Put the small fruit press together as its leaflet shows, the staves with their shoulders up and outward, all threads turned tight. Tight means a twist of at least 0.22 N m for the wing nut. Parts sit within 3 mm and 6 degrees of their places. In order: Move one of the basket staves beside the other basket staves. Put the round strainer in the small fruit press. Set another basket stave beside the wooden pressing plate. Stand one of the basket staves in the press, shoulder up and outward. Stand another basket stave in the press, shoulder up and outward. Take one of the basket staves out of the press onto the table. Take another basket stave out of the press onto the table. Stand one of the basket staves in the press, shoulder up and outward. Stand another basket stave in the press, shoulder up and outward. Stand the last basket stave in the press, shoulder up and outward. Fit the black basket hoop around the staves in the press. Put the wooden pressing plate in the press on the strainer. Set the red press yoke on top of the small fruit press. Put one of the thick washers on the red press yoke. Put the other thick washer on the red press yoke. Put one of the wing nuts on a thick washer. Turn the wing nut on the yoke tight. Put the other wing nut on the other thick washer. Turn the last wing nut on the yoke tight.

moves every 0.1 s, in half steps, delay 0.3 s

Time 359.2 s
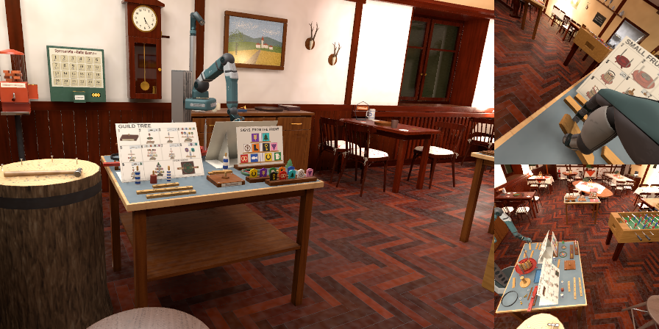C515 R502617870508599506558500419013t515527624i515565625m507544572e463478903

R472488480498500505500
R485494487
R493498495
hold
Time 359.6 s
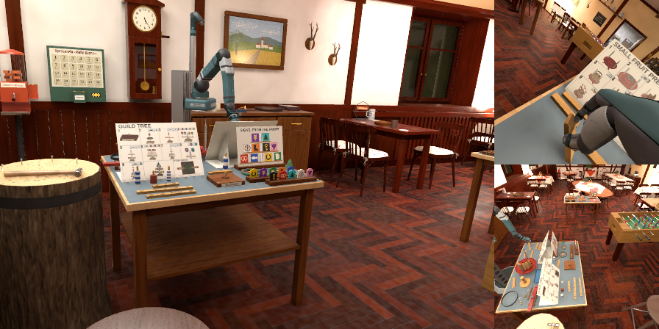C515 R494611865504600503558500419013t515527624i515565625m507544572e458473902

R499500498500500500500
R499500498
hold
R495488498500502500500t500506499i501494499
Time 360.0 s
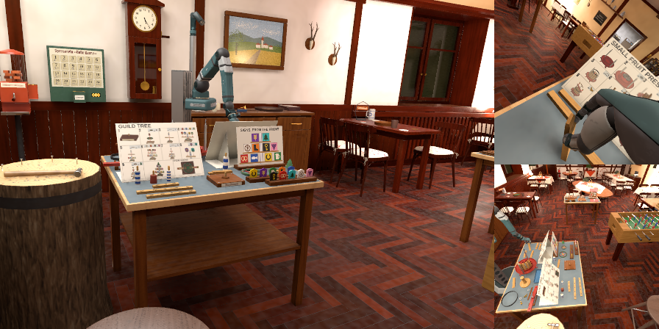C515 R493611864503600503558500419013t515527624i515565625m506544572e457473902

R488464495499506498500t501513497i502487496m500500497
R474446484499514494500t501520494i503481493
R453444472499524489500m500500497
R438446464497532486500t502520494m500500497
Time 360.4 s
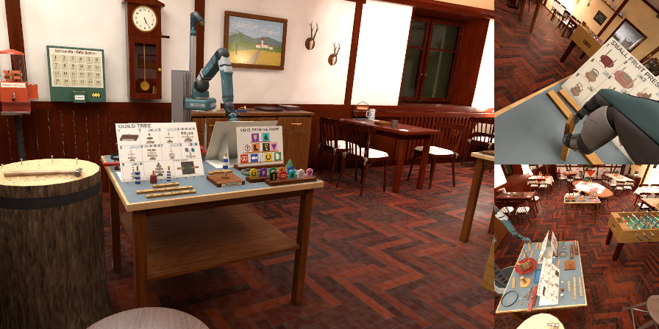C515 R492609864503600503557500418012t515527624i516565626m507544572e455471904

R430446463497534484500m500500497
R426448467497534486500m500500497
R424448468496534487500
R422446469495534485500m500500497
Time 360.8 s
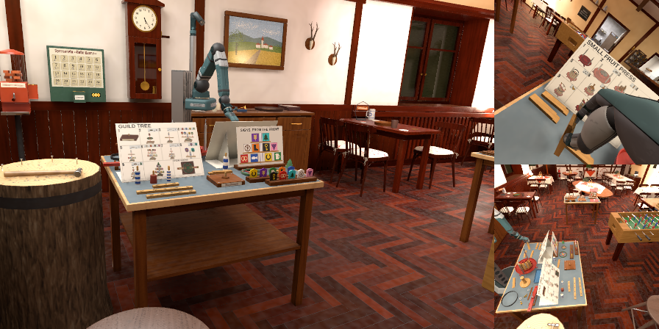C515 R482597857513599500541495409010t515528624i516563625m507544568e444462907

R423446471495534485500
R421448476495532485500
R421448479493532486500m500501499
R419448480493532486500
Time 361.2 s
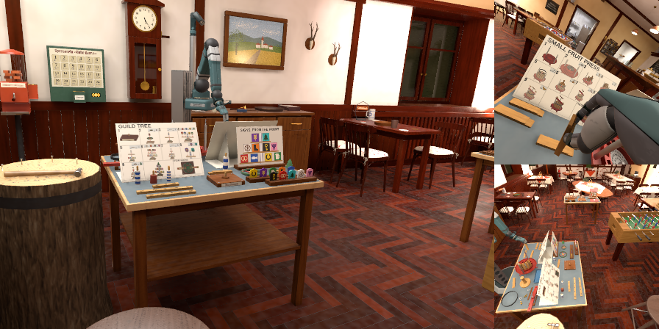C515 R467585850524597493515489402010t515529624i516563625m507544564e433455912

R418450483495534485500
R418458483493534486500
R417464481490532485500
R417474481490532485500
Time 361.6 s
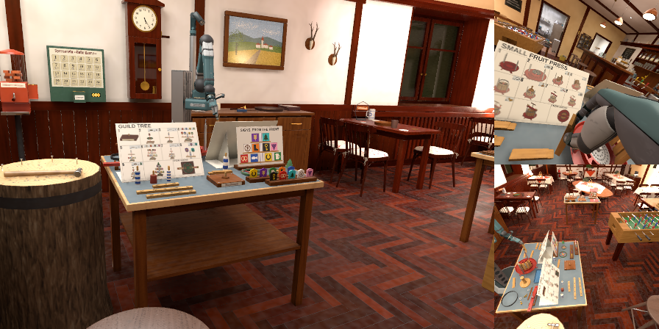C515 R451574845532593482490484402010t515529624i516563625m507545563e424450920

R417484481490532485500
R413494478490532485500
R410504475490532485500
R410512475488532486500
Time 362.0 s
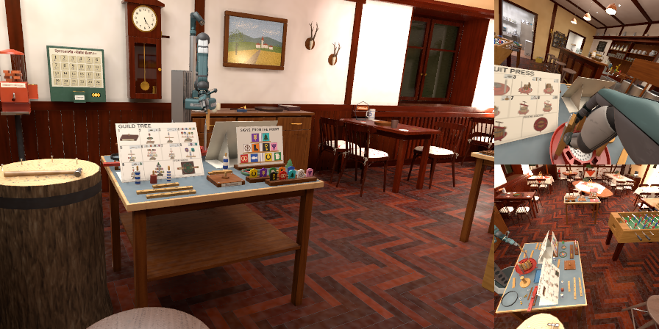C515 R435567841537587468464481408009t515530624i516563625m507545563e419448923

R409518478488532486500
R420520482490526489500
R438516488492520493500
R462508494494512496500
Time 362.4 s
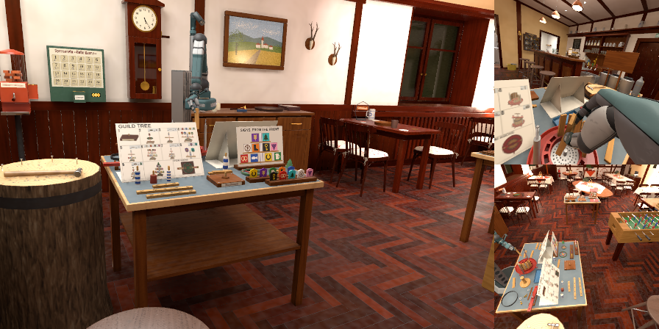C515 R417567835537580453441481421009t515530624i516563625m507545563e413452915

R479504497497506499500
R486502498499504498500
hold
hold
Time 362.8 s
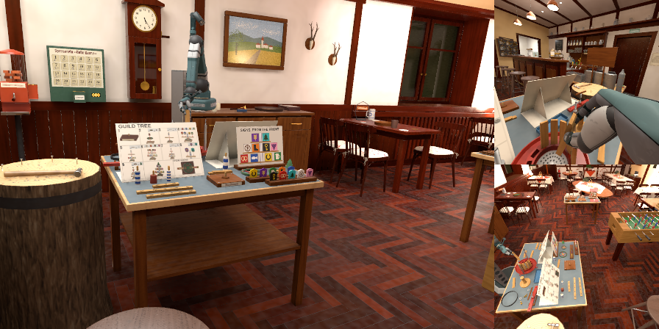C515 R406570832535575444431481430008t515530624i516562624m507545563e410455911

hold
R495492503504500500500
R488490504509502500500
R482522504511504499500
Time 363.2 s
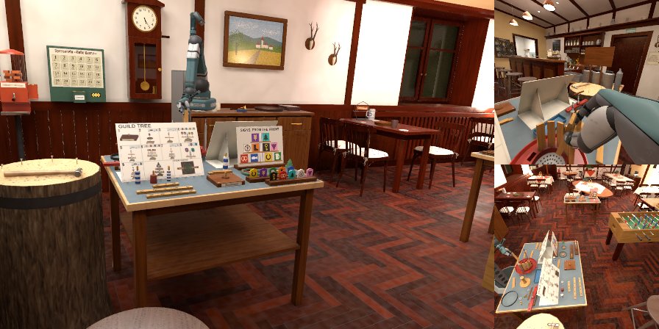C515 R405570832535575444430481431008t515530624i516562624m507545563e409455910

R479564506513506498500
R478576504511506499500
R479562503507504501500
R484546508504504500500
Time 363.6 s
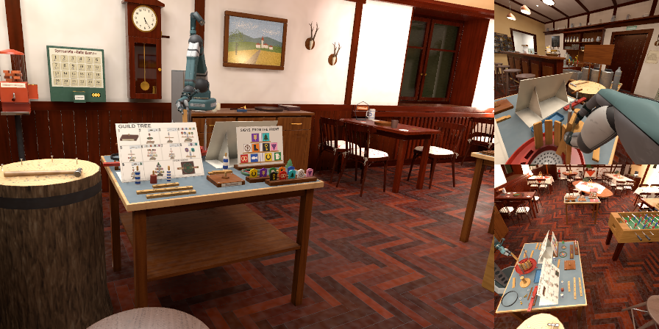C515 R402573833534578448429486431008t515531624i516562624m507545563e407456908

R487532506504504500500
R492520502
R496510502
R496504502
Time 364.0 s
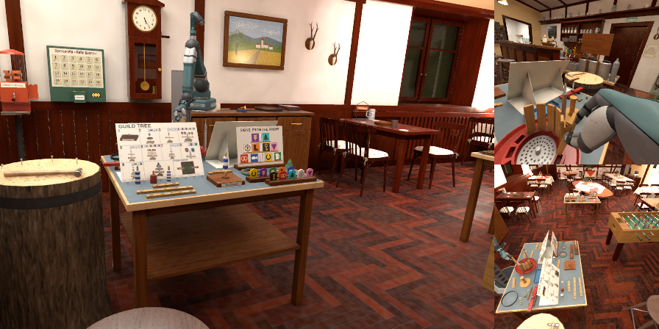C515 R399586834533581451427490433008t515531624i516562624m507545563e404463900

hold
hold
hold
hold
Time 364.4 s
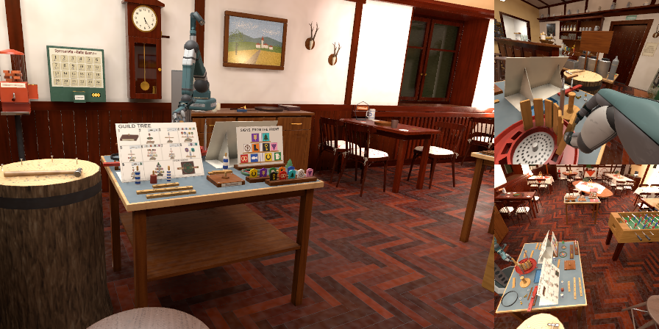C515 R397588834533581452426490433008t515531624i516562624m507545563e404464898

R505510497t503517495i502484495
R509522496500498500500
R510526493500498500500
R510522493500498500500
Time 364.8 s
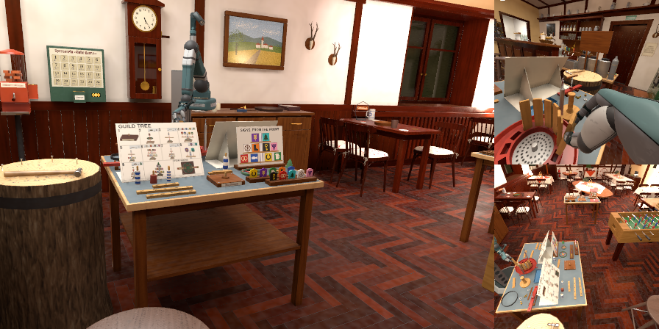C515 R397588834533581452426490433008t515531624i516562624m507545563e404465898

R504516496
R500512496
R498506496
R500502500
